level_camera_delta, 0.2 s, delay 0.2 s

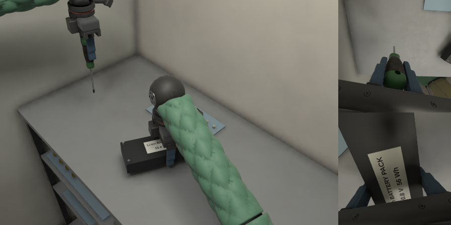R 12 660 574, 0 100 0, 31 0 -95, 83. L -220 467 777, 0 100 0, 55 0 -83, 31. Base. Camera 698, 2 67 74, 100 -4 0

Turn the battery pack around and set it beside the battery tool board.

R464500534500563500490 L499499500500500500469 B500500500
